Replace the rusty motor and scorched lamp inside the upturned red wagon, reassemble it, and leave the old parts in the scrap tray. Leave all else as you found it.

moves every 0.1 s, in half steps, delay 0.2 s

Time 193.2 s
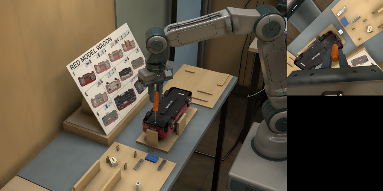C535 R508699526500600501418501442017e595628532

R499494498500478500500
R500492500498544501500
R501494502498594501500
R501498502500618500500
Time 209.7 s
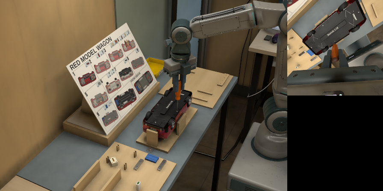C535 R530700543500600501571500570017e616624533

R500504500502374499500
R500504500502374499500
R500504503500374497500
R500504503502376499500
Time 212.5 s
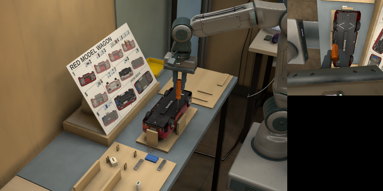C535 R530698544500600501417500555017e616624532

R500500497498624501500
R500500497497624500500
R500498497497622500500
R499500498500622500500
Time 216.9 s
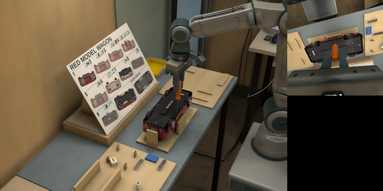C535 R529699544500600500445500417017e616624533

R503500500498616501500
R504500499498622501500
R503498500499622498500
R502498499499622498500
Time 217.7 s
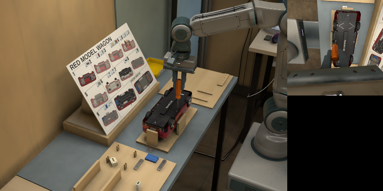C535 R530698544500600500416500555017e617624532

R500500497498622501500
R500500497498622501500
R499500498497624500500
R499500498497624500500
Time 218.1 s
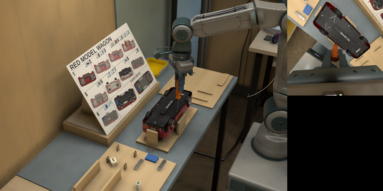C535 R530698543500600500491500600017e617624532

R499498498498622501500
R499500498500622500500
R496500498500622500500
R497500500498624501500
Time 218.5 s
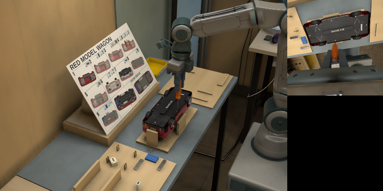C535 R530698543500600500564500577017e616624532

R498500501498624501500
R498500501498622501500
R496500501500622500500
R498500501500622500500
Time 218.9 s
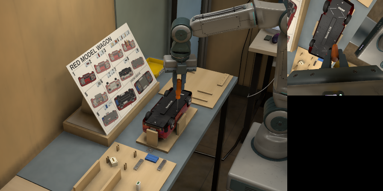C535 R530698543500600500599500486017e616624532

R500500503498622501500
R500502503498616501500
R500502503500574500500
R500502500500528500500
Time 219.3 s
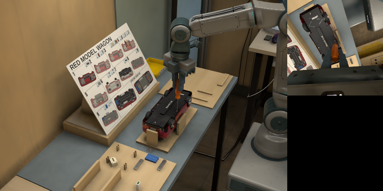C535 R529698543500600500552500415017e616624532

R500500500
hold
hold
R500504500
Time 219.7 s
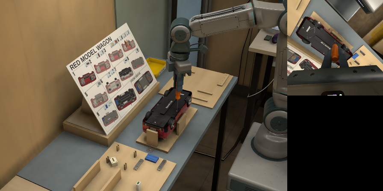C535 R529698543500600500532500405017e615624532

R500508500500492500500
R499506498500450500500
R499504498502406499500
R499506498502382499500
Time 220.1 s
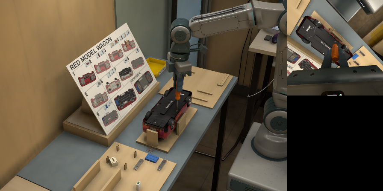C535 R529699543500600500537500407017e615624532

R500506497500376500500
R502506499500376500500
R500504497500376500500
R500504497500376500500
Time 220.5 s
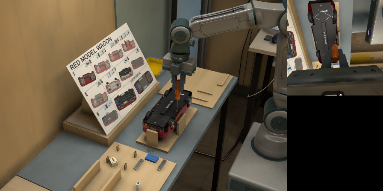C535 R529699543500600501597500476017e615624532

R502504499500374500500
R502504499499374498500
R500504500499376498500
R500504500500376500500
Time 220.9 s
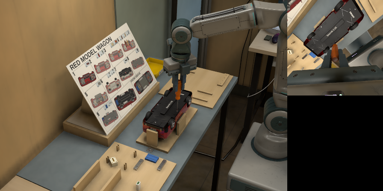C535 R530699543500600501579499562017e616624532

R500504500500376500500
R500504500500376500500
R498504501500376500500
R498504501500374500500
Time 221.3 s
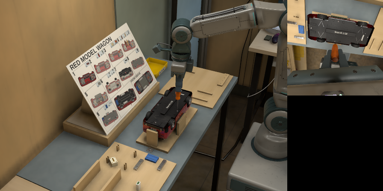C535 R530699543500600501501499600017e616624532

R498504501500374500500
R498504501500376500500
R498504501500376500500
R498504501502376499500
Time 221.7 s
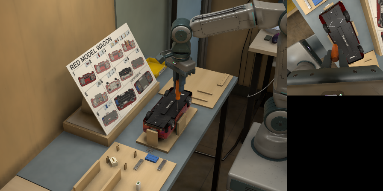C535 R530699544500600500422500563017e616624532

R497504500502376499500
R497504500500376500500
R497504500500376500500
R497504500500376500500
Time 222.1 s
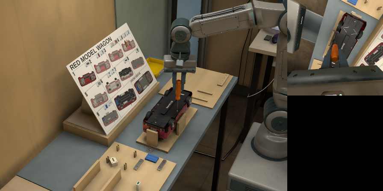C535 R529699544500600500402500479017e615624533

R497502500500384500500
R497498500500424500500
R500492500500478500500
R502492499500544500500
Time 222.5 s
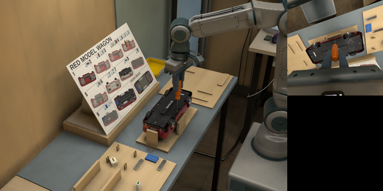C535 R529699544500600500444500417017e615624533

R501496502500594500500
R501500502500618500500
R503500500498622501500
R503500500498622501500
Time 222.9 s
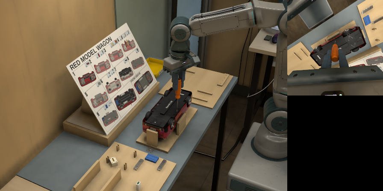C535 R529698544500600500409500459017e615624533

R503500500500622500500
R502500499500622500500
R502500499498622501500
R502498499498622501500
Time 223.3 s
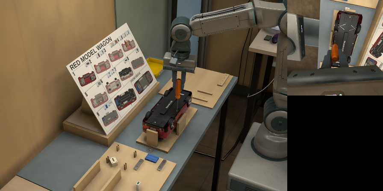C535 R530698544500600501411500545017e616624532

R502498499497624500500
R500500497499624498500
R500500497500622500500
R497500497500622500500
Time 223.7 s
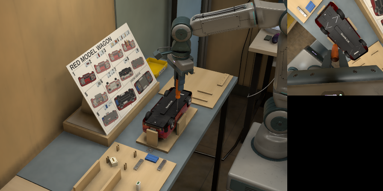C535 R530698543500600500480500598017e616624532

R499500498498622501500
R499500498498622501500
R499500498498624501500
R499500498498624501500
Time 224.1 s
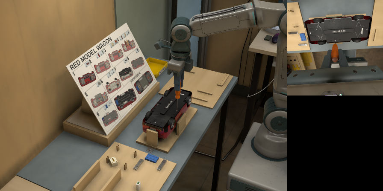C535 R530698543500600500564500577017e616624532

R497500500498622501500
R498500501500622500500
R498500501500624500500
R498500501498624501500
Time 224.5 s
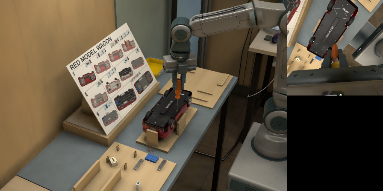C535 R529698543500600500600500498017e616624532

R498500501498622501500
R498500501498622501500
R498502501500614500500
R500506503500574500500
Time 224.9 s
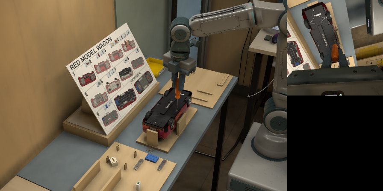C535 R529698543500600500561500420017e615624532

R501510502500520500500
R500508500500454500500
R500504497500404500500
R500504497502382499500
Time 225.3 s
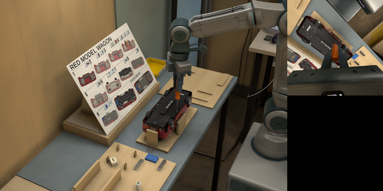C535 R529699543500600500545500411017e615624532

R500504497500376500500
R502504499500374500500
R502504499500374500500
R502504499502376499500
